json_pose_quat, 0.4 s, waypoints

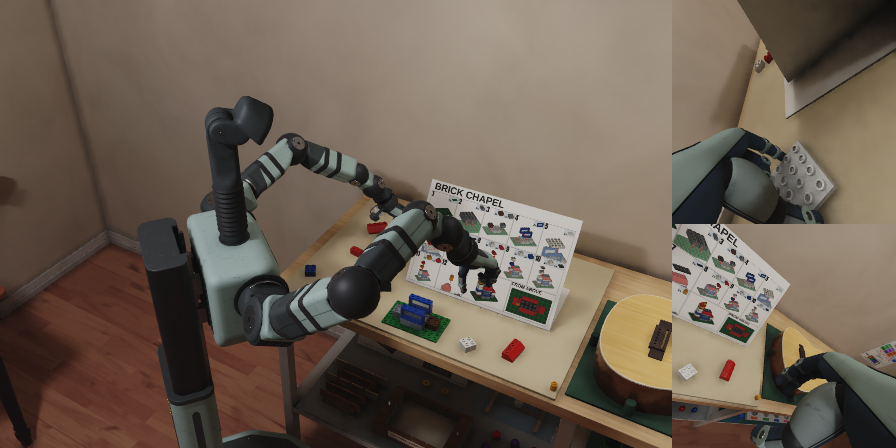R 512 -271 333, 0 0 -100, 100 8 0, 45, tips 12 10 104, 19 68 105, 5 68 105, -8 34 55. L 631 326 21, 1 1 -100, -93 38 -1, 42, tips 12 -2 105, 13 -76 106, 5 -37 55, -8 -34 49. Base. Camera -155 -1275 1335, 27 77 -58, 94 -34 -2
{"right": {"position": [0.512, -0.271, 0.333], "rotation": [0.000, 0.677, 0.736, -0.003], "gripper": 0.045, "thumb": [0.012, 0.010, 0.104], "index": [0.019, 0.068, 0.105], "middle": [0.005, 0.068, 0.105], "ring": [-0.008, 0.034, 0.055]}, "left": {"position": [0.631, 0.326, 0.021], "rotation": [0.005, -0.557, 0.830, 0.000], "gripper": 0.042, "thumb": [0.012, -0.002, 0.105], "index": [0.013, -0.076, 0.106], "middle": [0.005, -0.037, 0.055], "ring": [-0.008, -0.034, 0.049]}, "base": [0.000, 0.000, 0.000]}

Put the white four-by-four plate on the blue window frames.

{"right": {"position": [0.513, -0.270, 0.333], "rotation": [-0.001, 0.676, 0.737, -0.003], "index": [0.019, 0.069, 0.105], "middle": [0.005, 0.069, 0.105], "ring": [-0.008, 0.033, 0.054]}, "left": {"position": [0.629, 0.327, 0.014], "rotation": [0.001, -0.557, 0.830, 0.004], "gripper": 0.024, "thumb": [0.015, -0.040, 0.098], "index": [0.016, -0.040, 0.099], "ring": [-0.008, -0.036, 0.048]}}
